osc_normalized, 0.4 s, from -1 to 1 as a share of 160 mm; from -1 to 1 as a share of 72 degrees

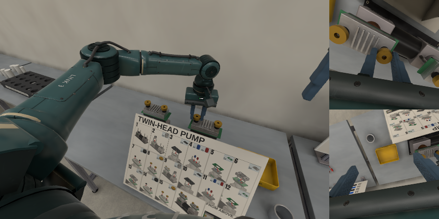R 394 -136 477, 0 0 -100, 0 100 0, 110. L 536 127 215, 0 0 -100, -31 95 0, 28. Base. Head 29 40. Camera 104 41 606, 67 37 -64, 48 -88 0

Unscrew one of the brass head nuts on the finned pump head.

[0.000, 0.000, 0.000, 0.000, 0.000, 0.000, -1.00, -0.001, 0.002, 0.001, 0.000, -0.001, 0.648, 0.99, 0.000, 0.000, 0.000, 0.000, 0.000]
